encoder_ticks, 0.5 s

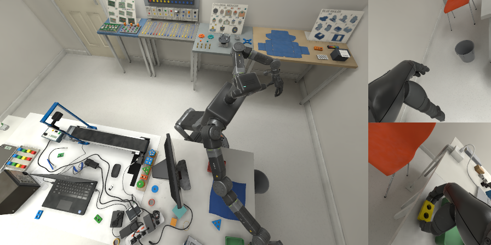R joints 60 39 -21 39 13 -67 50, 610 -611 18, 0 0 -100, 47 -88 0, 48, tips 15 15 124, 23 78 125, 6 78 126, -10 40 58, -21 40 53. L joints 77 130 -72 124 123 -54 -38, 247 472 210, 0 0 -100, -91 42 0, 96, tips 15 12 123, 21 -106 124, 4 -106 125, -13 -107 122, -28 -104 102. Torso joints 221. Base. Camera 133 -589 1163, -30 36 -88, 81 58 -3
2734,2489,1804,2496,2191,1291,2612,48,15,15,124,23,78,125,6,78,126,-10,40,58,-21,40,53,2923,3528,1224,3460,3451,1438,1619,96,15,12,123,21,-106,124,4,-106,125,-13,-107,122,-28,-104,102,221,0,0,2048

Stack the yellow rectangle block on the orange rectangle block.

2631,2613,1834,2802,2291,1121,2613,33,15,31,122,23,70,124,6,70,124,-10,41,57,-22,42,51,2924,3530,1227,3459,3454,1435,1619,96,15,12,123,21,-106,124,4,-106,125,-13,-107,122,-28,-104,102,220,0,0,2048
